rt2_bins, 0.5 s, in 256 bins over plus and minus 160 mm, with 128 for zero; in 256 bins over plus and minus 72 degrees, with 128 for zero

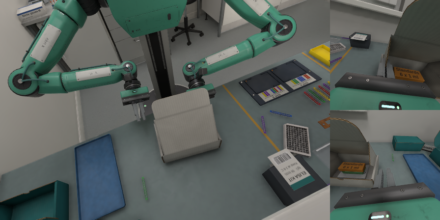R 508 -155 129, 92 2 -40, 11 -97 20, 10. L 565 105 111, 98 2 -21, 3 -100 2, 2. Base. Camera 898 -64 689, -58 1 -81, 22 96 -14

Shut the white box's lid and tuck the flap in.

0 140 121 156 106 153 141 52 128 128 128 128 128 128 245 128 128 128
